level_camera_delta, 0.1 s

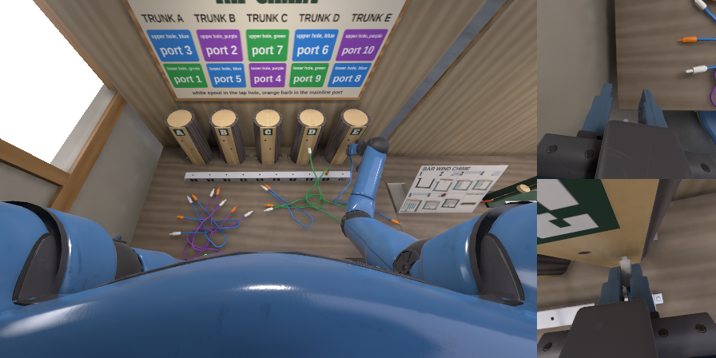R 409 727 547, 0 84 54, 100 0 0, 14. L -548 646 114, -22 84 50, 92 35 -19, 35. Base. Head 0 62. Camera 1738, 0 88 47, 100 0 0

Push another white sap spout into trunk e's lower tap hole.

R501503514502500500486 L501501504500500500500
